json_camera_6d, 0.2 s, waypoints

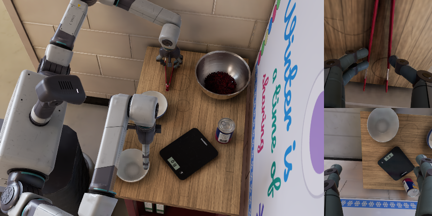R -48 123 1292, 0 52 86, 5 -86 51, 126, tips 0 -75 146, 12 74 147, -12 74 147. L 37 -207 1807, 3 39 92, -100 -4 5, 35, tips 0 28 145, 12 -25 146, -12 -24 144. Camera 1474, -1 -52 -86
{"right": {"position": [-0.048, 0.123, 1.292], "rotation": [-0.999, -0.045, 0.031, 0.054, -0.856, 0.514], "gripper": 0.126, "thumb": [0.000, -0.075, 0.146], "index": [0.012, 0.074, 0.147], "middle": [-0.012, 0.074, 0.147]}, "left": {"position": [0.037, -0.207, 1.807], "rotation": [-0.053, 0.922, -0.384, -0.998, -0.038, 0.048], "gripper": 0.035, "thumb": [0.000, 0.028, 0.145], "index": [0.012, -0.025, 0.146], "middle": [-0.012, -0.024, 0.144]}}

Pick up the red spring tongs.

{"right": {"position": [-0.047, 0.122, 1.292], "rotation": [-0.998, -0.044, 0.032, 0.055, -0.855, 0.515], "gripper": 0.126, "thumb": [0.000, -0.075, 0.146], "index": [0.012, 0.074, 0.147], "middle": [-0.012, 0.074, 0.147]}, "left": {"position": [0.035, -0.201, 1.818], "rotation": [-0.055, 0.918, -0.392, -0.998, -0.045, 0.035], "gripper": 0.020, "thumb": [0.000, 0.022, 0.144], "index": [0.012, -0.023, 0.146], "middle": [-0.012, -0.023, 0.146]}}
